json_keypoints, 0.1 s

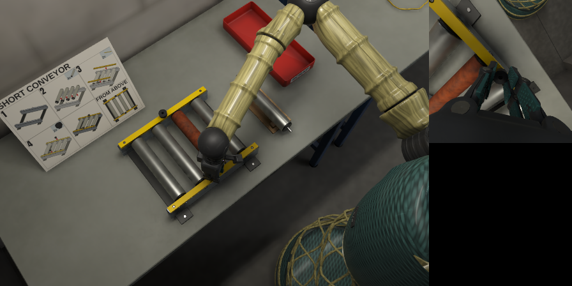R 627 -32 109, 0 0 -100, -2 100 0, 25. Base. Camera 457 398 1371, 15 -38 -91, -94 -35 -1
{"arm": {"points": [627.5, -32.7, 229.2, 627.9, -54.7, 109.1, 627.0, -9.7, 109.2]}, "base": [0.0, 0.0, 0.000]}

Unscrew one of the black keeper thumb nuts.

{"arm": {"points": [627.0, -32.5, 229.8, 632.1, -41.6, 109.8, 623.0, -23.4, 109.8]}, "base": [0.2, 0.0, 0.000]}
